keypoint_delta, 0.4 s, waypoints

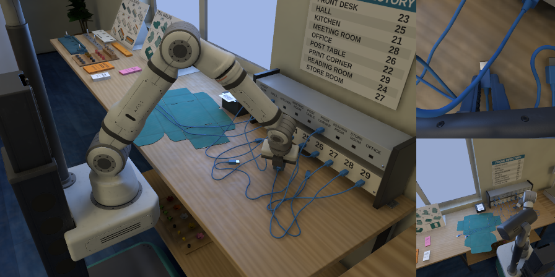R 244 723 939, 14 91 40, 94 1 -34, 14. Base. Camera 745, 0 55 84, 100 0 0

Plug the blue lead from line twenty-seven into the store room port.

R465374438538501487507501487 B500500500
